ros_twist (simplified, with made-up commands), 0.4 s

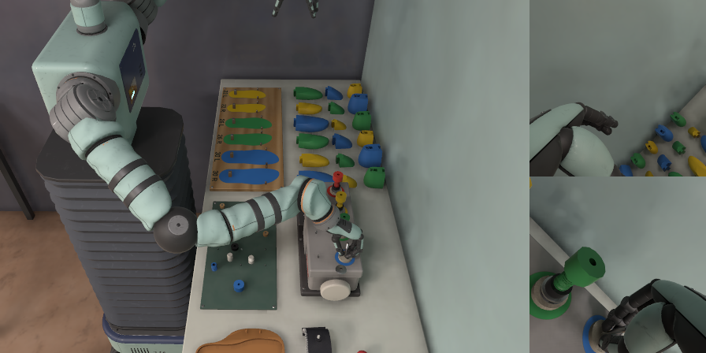R 598 -330 974, 4 -13 -99, 98 -16 6, 2, tips 13 28 104, 19 43 105, 6 42 105. L 471 143 1347, 0 0 -100, -100 0 0, 81, tips 13 10 103, 18 -89 104, 3 -90 105. Base. Camera 411 -997 1873, -1 72 -70, 100 1 0

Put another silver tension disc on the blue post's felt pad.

right_twist: {linear: {x: -0.007, y: 0.000, z: 0.012}, angular: {x: 0.30, y: 0.09, z: 0.00}}
right_gripper: {position: 0.043}
right_thumb: {thumb_x: 0.000, thumb_y: -0.052, thumb_z: 0.004}
right_index: {index_x: 0.002, index_y: 0.062, index_z: 0.002}
right_middle: {middle_x: 0.000, middle_y: 0.069, middle_z: 0.003}
left_twist: {linear: {x: 0.000, y: 0.000, z: 0.000}, angular: {x: 0.00, y: 0.00, z: 0.00}}
left_gripper: {position: 0.081}
left_thumb: {thumb_x: 0.000, thumb_y: 0.000, thumb_z: 0.000}
left_index: {index_x: 0.000, index_y: 0.000, index_z: 0.000}
left_middle: {middle_x: 0.000, middle_y: 0.000, middle_z: 0.000}
cmd_vel: {linear: {x: 0.000, y: 0.000}, angular: {z: 0.000}}
